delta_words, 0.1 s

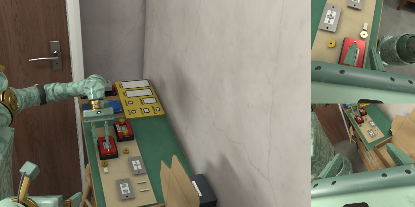R -191 628 513, 15 59 79, 98 -17 -6, 110. L -152 899 1013, 17 76 -62, -96 0 -26, 32. Base. Camera 970, 3 58 82, 100 -6 0

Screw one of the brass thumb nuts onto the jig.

R right 0 L right 10 up 4 near 36 tipaway 3 cw 1 tipleft 1 B500500500
